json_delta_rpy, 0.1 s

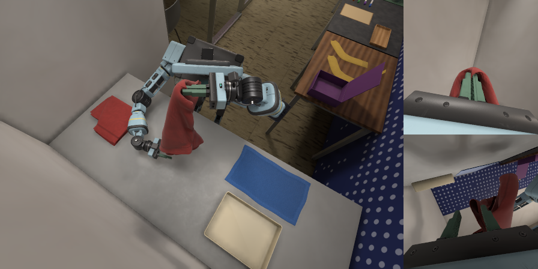R 618 21 900, -18 98 0, -98 -18 1, 46. L 554 107 1444, 47 -88 1, -88 -47 -1, 3. Base. Camera 870 302 1907, -40 -16 -90, -45 89 4

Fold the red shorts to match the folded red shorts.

{"right": {"position": {"x": -0.2, "y": 3.1, "z": -0.1}}, "left": {"grip": 0.00}}
